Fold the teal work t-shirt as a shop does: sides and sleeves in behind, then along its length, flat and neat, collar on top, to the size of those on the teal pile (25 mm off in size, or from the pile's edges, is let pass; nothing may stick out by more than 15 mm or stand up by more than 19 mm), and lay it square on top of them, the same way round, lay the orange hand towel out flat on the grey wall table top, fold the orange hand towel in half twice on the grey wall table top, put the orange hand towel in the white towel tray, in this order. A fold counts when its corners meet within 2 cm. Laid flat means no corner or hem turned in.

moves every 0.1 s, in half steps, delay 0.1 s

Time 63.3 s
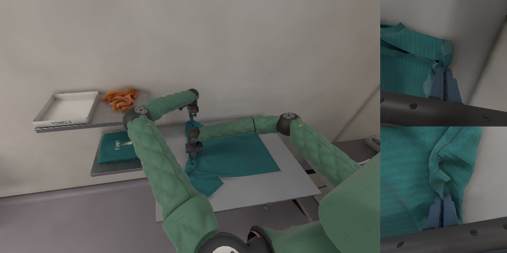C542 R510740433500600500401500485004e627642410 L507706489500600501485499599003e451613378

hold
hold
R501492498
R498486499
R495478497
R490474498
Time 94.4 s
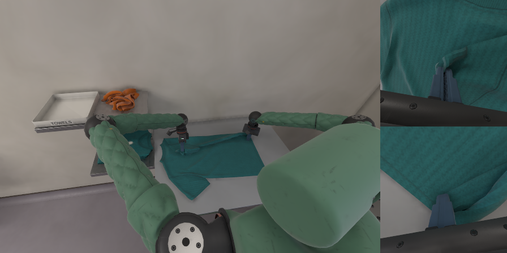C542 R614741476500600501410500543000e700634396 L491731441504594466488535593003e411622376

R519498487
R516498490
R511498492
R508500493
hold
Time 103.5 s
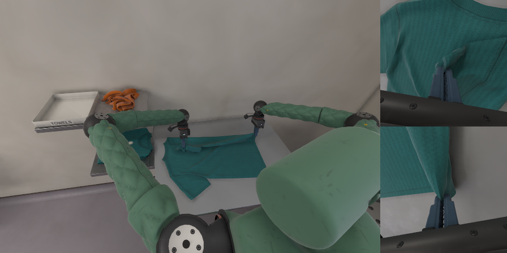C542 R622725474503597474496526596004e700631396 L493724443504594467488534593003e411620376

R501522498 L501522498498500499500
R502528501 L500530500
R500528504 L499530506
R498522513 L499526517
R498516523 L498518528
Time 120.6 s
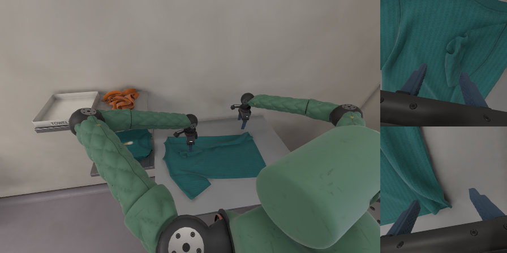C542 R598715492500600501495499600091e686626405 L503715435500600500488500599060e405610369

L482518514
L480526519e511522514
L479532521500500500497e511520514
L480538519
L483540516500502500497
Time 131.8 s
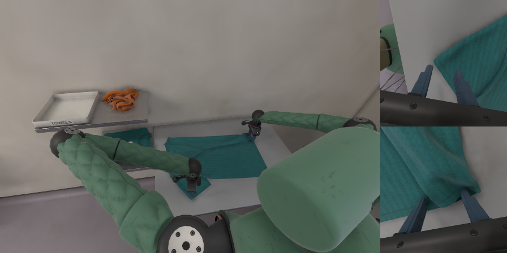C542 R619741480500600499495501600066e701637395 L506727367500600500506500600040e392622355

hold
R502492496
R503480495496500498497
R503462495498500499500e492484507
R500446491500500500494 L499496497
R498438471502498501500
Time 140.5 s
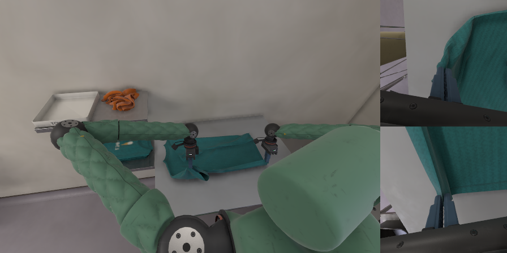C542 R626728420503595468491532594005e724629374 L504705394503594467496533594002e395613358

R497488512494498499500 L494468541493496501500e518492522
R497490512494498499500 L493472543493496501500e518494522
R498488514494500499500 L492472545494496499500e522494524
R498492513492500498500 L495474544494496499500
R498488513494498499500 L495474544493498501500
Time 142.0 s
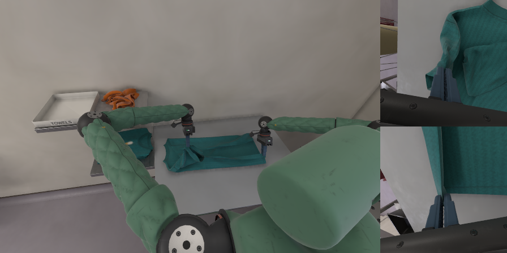C542 R625729432505587451490549587005e713632385 L500706430505587450487550586002e410617375

R498508508494498499500e470510526 L494534537493496501500e539530534
R498508508494500499500e470508526 L495534535493496501500e539534534
R497508507494500499500 L495536535493496501500e543534536
R497510507491500500500 L494536532495498502500
R498508508491500500500 L494538531495498502500
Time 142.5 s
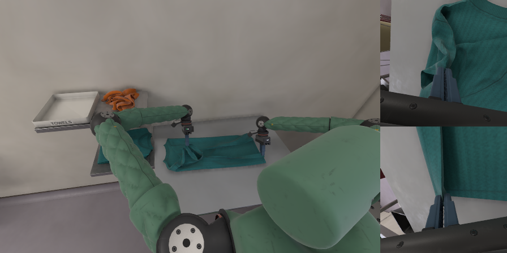C542 R625732434506584446489554583005e709633389 L499716440506583444484556581002e418623382

R499506506494498499500 L495536529495496502500
R498506504496498500500 L495534524495496502500
R496504503496500500500 L495526520496498500500
R496502503496500498500 L496520514497498501500
R499500502 L498514510
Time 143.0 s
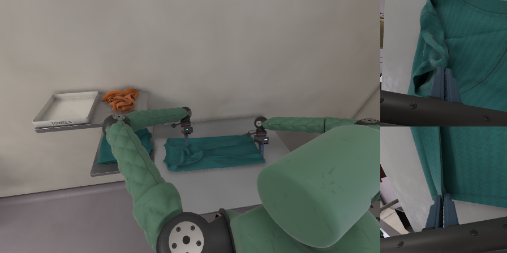C542 R625735436506581441488559580005e706635391 L499725447506580440482560578002e424630386

R500500500 L497506505500500500500
L498500499
hold
hold
hold
hold
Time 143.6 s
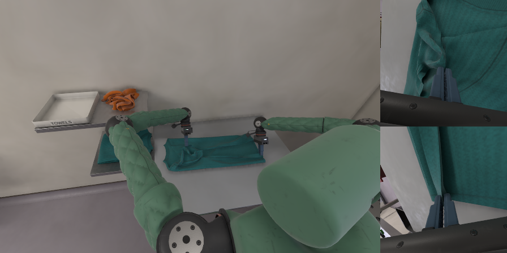C542 R625735437507580441489559580005e706635391 L498726448506580440481560578002e425631386

R496496498
L497498496
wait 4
L496496503
R498496499497500501500 L497496507499498502500e525508516
R499498502 L496496514e529508518
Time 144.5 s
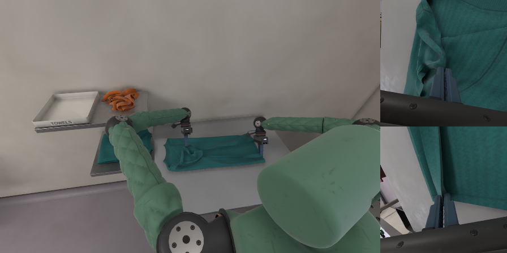C542 R624735437507580441489559580005e706635392 L498726449506580440481560578002e426631387

R499498502 L498498519499498502500e533514520
R498498504498500499500 L497496525e536516522
R498498504 L493498528497498501500e542516524
R498498504497498501500 L494496526e537518520
R499498502 L497498521499498502500e535522519
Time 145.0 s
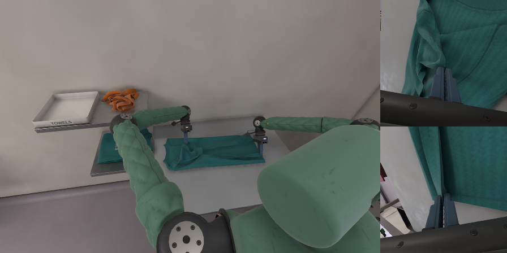C542 R624736438506579439488561578005e704636393 L497726455507579439479561576002e431632390

R499496502 L495496515e532516517
L496498509
R498496499498500499500 L496498503500498500500
hold
hold
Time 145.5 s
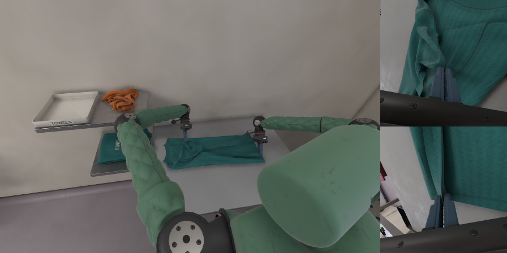C542 R624736439507578438487562577005e703636393 L497726459507579439477561576002e432632391

R499498497
hold
hold
hold
L499502497
R499498497 L499508497
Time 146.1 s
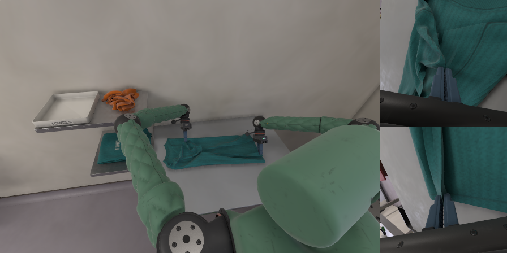C542 R624736439507578438488562577005e703636393 L497726459507579439477561576002e432632391

R498502499 L500514500
R498504499503500499500 L500518500
R498504499 L498524499
R501506498 L496530498
R498506499 L496532498
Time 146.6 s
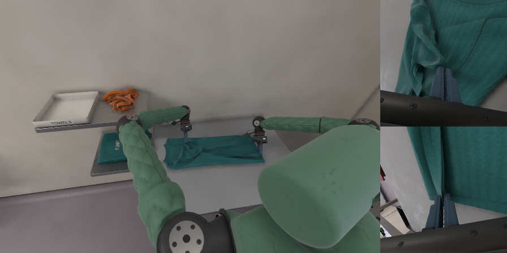C542 R625737439507579439488561578005e703637393 L497731459507579439477561576002e434636392

R496506500 L496528498
R496494498 L496498503
hold
hold
hold
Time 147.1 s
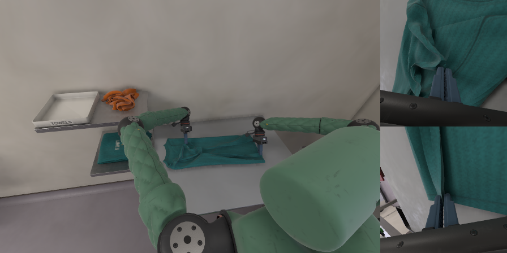C542 R624737439507579439488561578005e703637394 L497732459507579439477561576002e435637392

hold
L499498497e523498513
Le526484515
Le528480515
Le528488515
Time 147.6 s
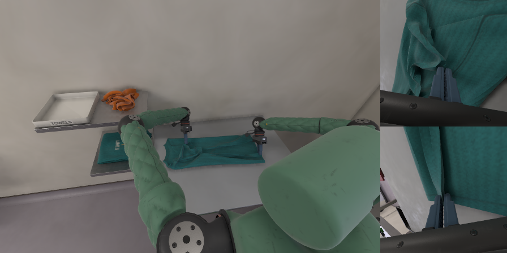C542 R624738440507579439488561578005e703637394 L497733459507578438477561576002e436632393

hold
hold
hold
hold
R500494496500500500510 L501494494500500500510
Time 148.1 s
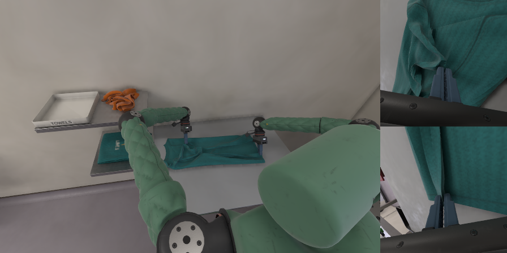C542 R625737439507579439488561578005e703637393 L497732459507579439477561576002e437630393

R501490489500500500520 L502490487500500500522
R501488485 L502486486
R501488485 L502488487
R500490491 L500492491
L498496495
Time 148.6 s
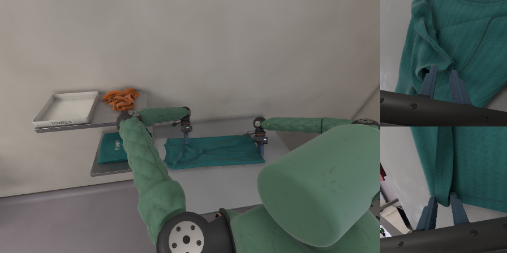C542 R625736437507579439488561578025e705636392 L498731457507579439477561576024e435629392

R497490505 L496492503
R497482512 L498484510
R497474516 L497474516
R496468518 L496470518
R496462522 L494464522e533500518
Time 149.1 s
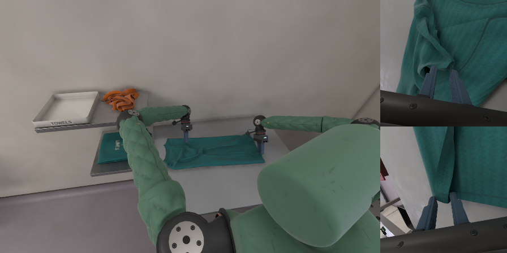C542 R625732440507579439488561578025e704634393 L498727459507579439477561576024e436628393

R494462522 L496464522
R496476514 L498474514
R498490504
hold
hold
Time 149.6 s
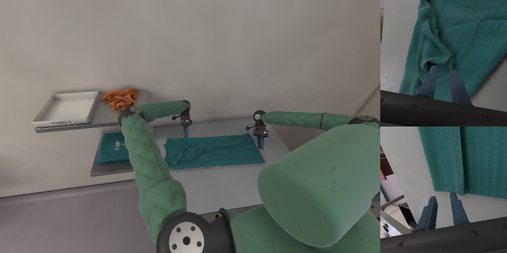C542 R624727444507579439488561578025e703633394 L497722463507579439477561576024e438625394

R498492504504500500500 L499492497504502500500
R496486509509500500500 L498488499509502500505
R495480515515502501500 L501482498516504499500
R493476519520502500504 L504480495519506498511
R492472523523502502500 L508474493525508499500
R491468524528502502506e500480500 L510472489529508498505e483472490
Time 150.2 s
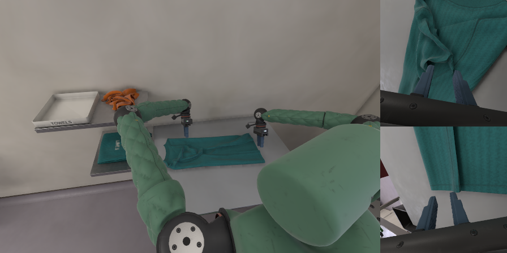C542 R623723448506586449488552585025e706629392 L498719463505585448481552583035e432620391

R494466522530504501500 L513472486529508498500e482468487
R498468514530504501500 L514474484529508498500
R500472509531502504500 L518478480530506501500
R502474505531500504500 L518482475532504502503
R504474502531500504500 L523482469531502504500
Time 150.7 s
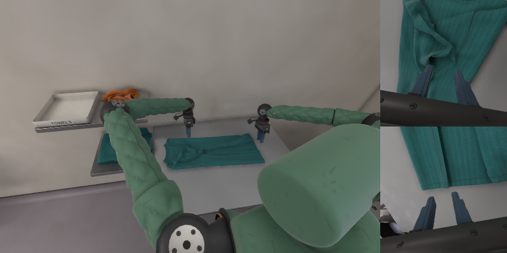C542 R623716452503596474490526596031e713623386 L503713460503596473487527595043e423609384

R504474500530500503500 L524484463530502503500e487470485
R505478498525500503500 L524486463526502501500
R506484496521500503500 L520488467520502500500
R504488495517500501500 L516492475515502501500
R503490495511500501500 L510494483511502501500
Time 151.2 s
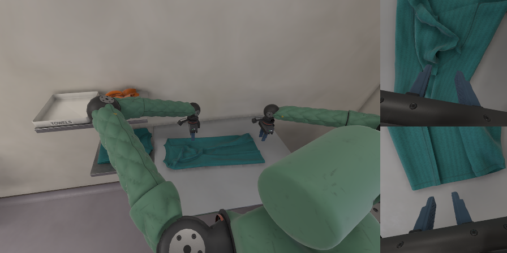C542 R624711453500600497489503599031e721622378 L509710451500600496488504599043e418601379

hold
hold
L499498497
hold
hold
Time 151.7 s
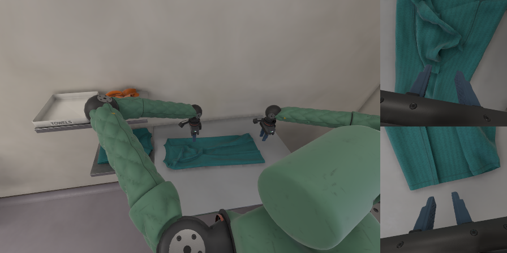C542 R625711452500600500489500599031e722622377 L510710450500600500489500599043e418601379

L499496497
hold
R500496496 L499496497
hold
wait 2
L493502501501500503500
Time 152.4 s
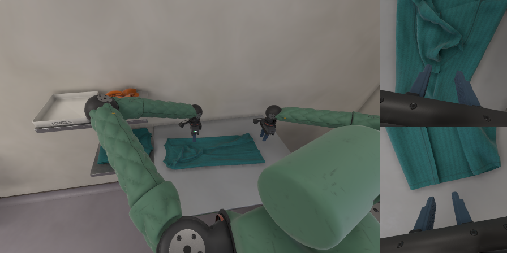C542 R625711452500600500489500599031e722622377 L510709450500600500489500599043e418601379

L487506505500500504503
L482514509500500509500
L476520513498500513500
L470526517499500517500e536506528
L464530520500500520500e540514532
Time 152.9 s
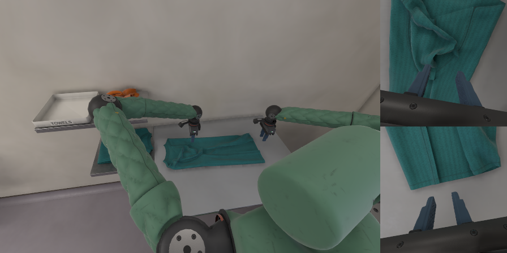C542 R625711452500600500489500599031e722622377 L505714453491600499489500599046e422601382

L465534519498500523500e539532534
L464540516497500525500e530552530
L473542511498500523500
L480544506500500520500
L486548502
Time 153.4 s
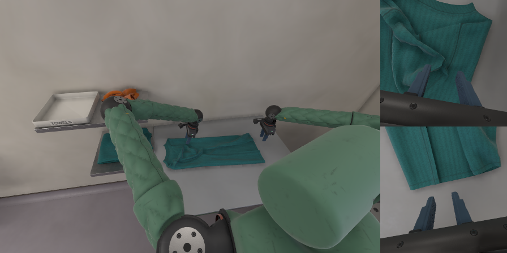C542 R625711452500600500489500599031e722622377 L498725457471596497489500599046e429608388

L493548501
L494542499e508552511
L496536498e505564509
L496526498500500500500e504554506
L496518498
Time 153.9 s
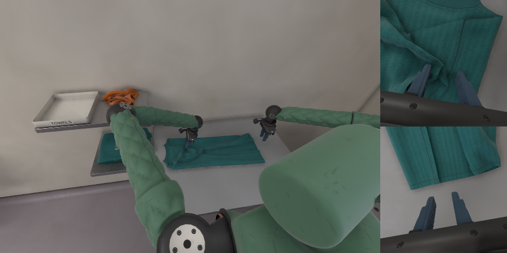C542 R625710452500600500489500599031e722621377 L497736458470595497489500599046e429618389

hold
hold
hold
L499498497
hold
hold
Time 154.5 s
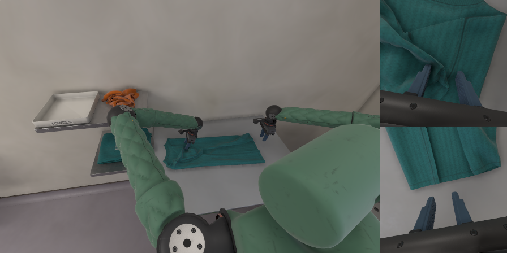C542 R625710452500600500489500599031e722621377 L497738458470595497489500599046e429619389

L498498499
hold
hold
L499498497
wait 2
L496498498500500500492
hold
L498498499
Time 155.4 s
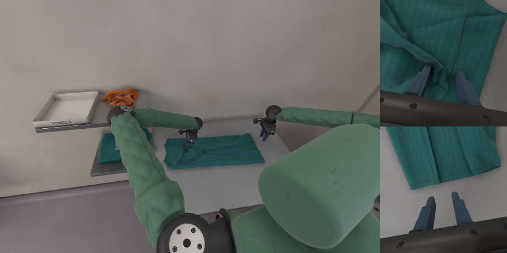C542 R625711452500600500489500599031e722621377 L496738458470595497489500599039e429620389

hold
L498496499500500500493
hold
L498496499502500501492
L498498499
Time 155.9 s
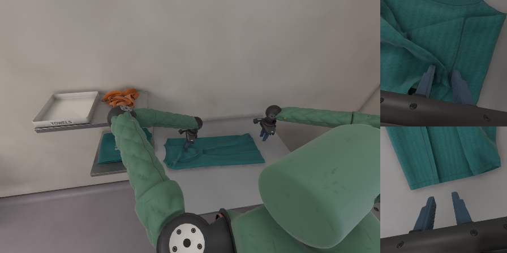C542 R625711452500600500489500599031e722621377 L496738458469595497489500599023e429620389

L500498500
L498498499500500500492
hold
L498498499500500500494
hold
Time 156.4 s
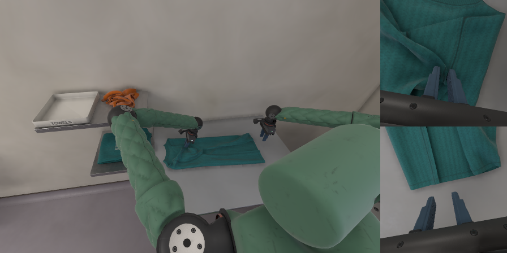C542 R625711452500600500489500599031e722621377 L496738459469595497489499599009e430620389

L497496501500500500497
hold
L498498499500500500505
hold
hold
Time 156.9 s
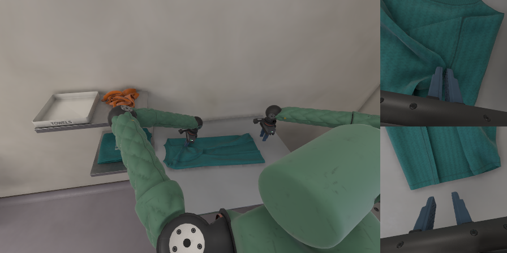C542 R625711452500600500489500599031e722621377 L496738459469595497489500599007e430620389

L499496497501500498495
L498496499
L498496499500500500500
L498498499
hold
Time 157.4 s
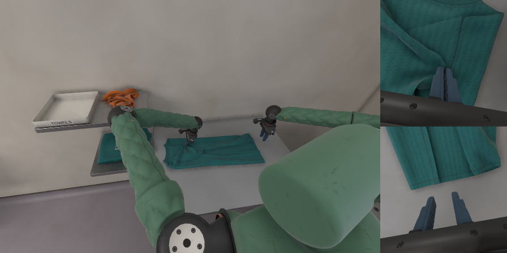C542 R625710452500600500489500599031e722621377 L496738459469595497489500599003e430620389

hold
hold
L498492499
L498488499
L496482503
L492482507
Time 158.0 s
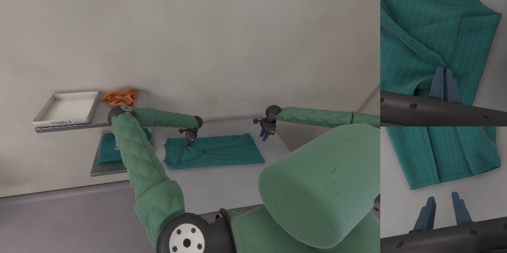C542 R625711452500600500489500599031e722621377 L496736460469595497489500599003e429619389

L487486518
L482492525
L479496526
L479498526
L484504519e517514510
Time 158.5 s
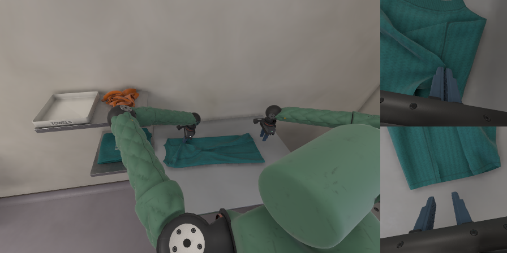C542 R625711452500600500489500599031e722621377 L492735466469595497489500599003e429620389

L490510513e519514511
L493512506
L495510502
hold
hold
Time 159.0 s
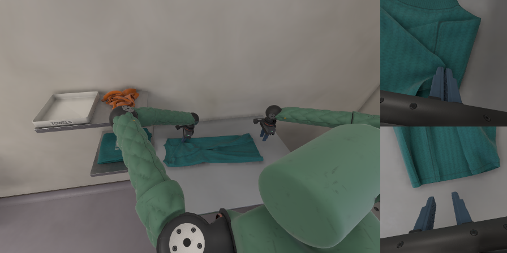C542 R625711452500600500489500599031e722621377 L491738469469595497489500599003e431621390

R498496499 L497498496
hold
hold
L502492492
L504484486
L508474479
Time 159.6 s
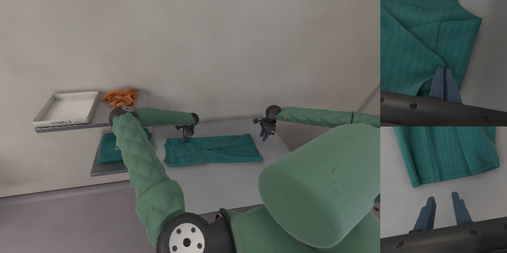C542 R625711452500600500489500599031e722621377 L491736467469595497489499599003e430620390

L508464473
L506452468
L504444464e494476495
L503442461e491472491
L503442461e493474492
